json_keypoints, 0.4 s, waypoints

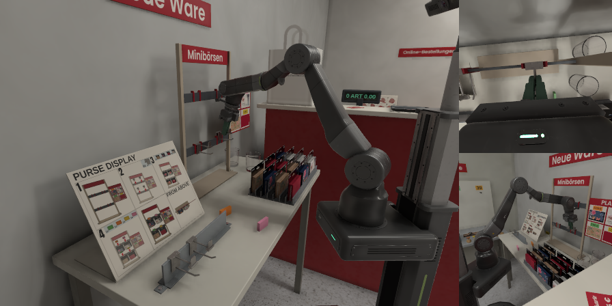R 535 -477 245, 24 -14 -96, -50 -87 0, 3. Base. Camera 534 813 524, -2 -96 -29, -100 2 1
{"arm": {"points": [505.3, -460.9, 360.2, 540.2, -467.7, 245.0, 528.9, -487.3, 244.9]}, "base": [0.0, 0.0, 0.000]}

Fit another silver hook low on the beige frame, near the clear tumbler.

{"arm": {"points": [505.0, -461.1, 339.1, 539.2, -469.0, 223.9, 529.2, -486.4, 223.9]}}
